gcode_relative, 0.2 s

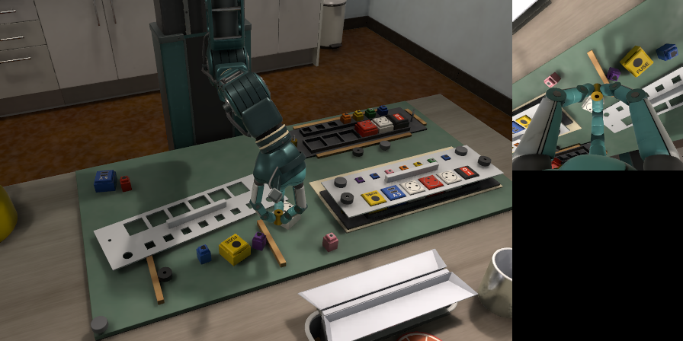R 394 -15 853, 1 -1 -100, -86 -51 0, 11, tips 0 -15 152, 12 7 152, -12 7 152. Base. Camera 984 -298 1457, -74 30 -61, 38 93 -1

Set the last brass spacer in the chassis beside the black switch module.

G91 G1 X-26.7 Y50.6 Z0.7 A-0.1 B0.2 C8.2 S0.0
M100 (thumb) 0.0 1.0 -0.5
M100 (index) -1.5 -1.0 -1.1
M100 (middle) 1.0 -0.5 -0.9
